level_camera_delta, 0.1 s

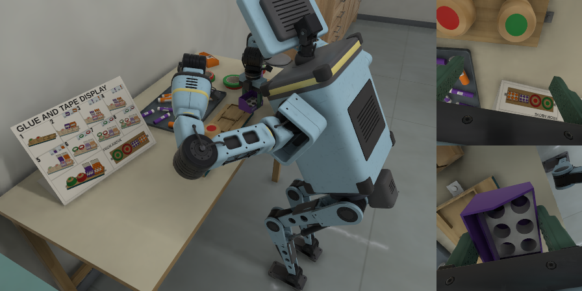R 126 738 1181, 0 100 1, 74 0 -67, 65. L -120 634 923, -16 98 11, -58 -1 -81, 110. Base. Camera 833, -2 64 77, 100 3 0

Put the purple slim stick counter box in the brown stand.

R453500470500487501498 L500500500500500500500
